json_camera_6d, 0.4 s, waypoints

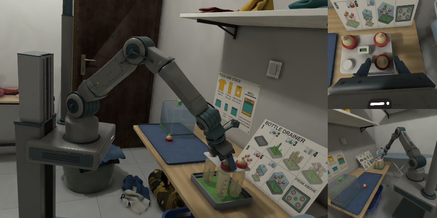R 247 209 991, 42 78 47, 38 32 -87, 65. Base. Camera 625, 12 -95 -29
{"arm": {"position": [0.247, 0.209, 0.991], "rotation": [0.824, -0.541, 0.167, 0.384, 0.318, -0.867], "gripper": 0.065}, "base": [0.000, 0.000, 0.000]}

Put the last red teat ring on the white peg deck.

{"arm": {"position": [0.240, 0.197, 0.984], "rotation": [0.821, -0.548, 0.158, 0.382, 0.323, -0.866], "gripper": 0.065}, "base": [0.000, 0.000, 0.000]}
